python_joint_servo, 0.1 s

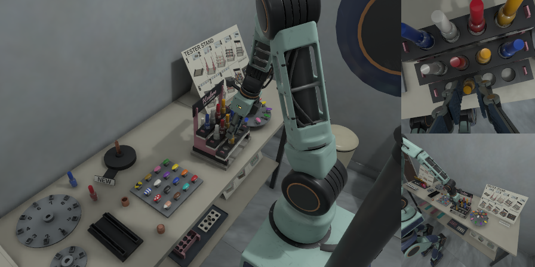R joints 4 20 -42 126 43 37 -82, 376 -239 119, 24 3 -97, 7 -100 -2, 23. Torso joints 314. Base. Camera -22 472 796, 46 -60 -65, -79 -61 0
arm.servo_j([0.075, 0.357, -0.737, 2.202, 0.751, 0.653, -1.431])
arm.gripper.move(0.023)
torso.move(0.314)
base.move(0.000, 0.000, 0.000)

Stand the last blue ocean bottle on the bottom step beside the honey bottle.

arm.servo_j([0.065, 0.343, -0.749, 2.203, 0.731, 0.660, -1.415])
